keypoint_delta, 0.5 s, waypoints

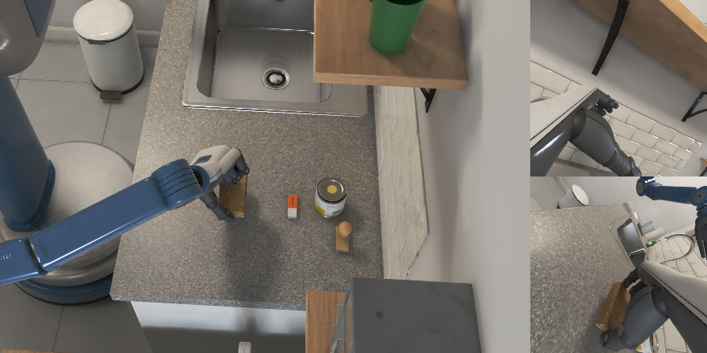R -55 1269 763, 44 90 -3, 7 0 100, 71, tips 22 5 177, 22 131 178, 9 64 89, -14 61 79, -31 60 72. L 128 940 1124, 34 32 -88, -93 24 -28, 136, tips 21 15 175, 30 -148 177, 6 -149 178, -18 -150 173, -40 -147 146. Camera 1327, 2 84 54, 100 -2 0

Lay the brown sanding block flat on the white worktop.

R446513417499502514498502484t501519500i501481501m500500500r500500500l501500500 L500500500500500500500500501
